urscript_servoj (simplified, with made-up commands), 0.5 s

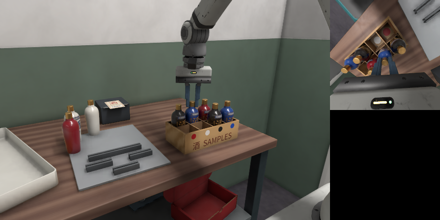R joints 4 27 104 0 49 31, 579 -32 129, 0 0 -100, 56 83 0, 19. Torso joints 455. Base. Camera -11 407 363, 82 -46 -33, -49 -87 0
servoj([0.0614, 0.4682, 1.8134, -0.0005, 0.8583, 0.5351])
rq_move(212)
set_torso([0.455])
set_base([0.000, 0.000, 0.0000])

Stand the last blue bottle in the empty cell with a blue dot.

servoj([0.0602, 0.4730, 1.8158, -0.0007, 0.8518, 0.5364])
rq_move(163)
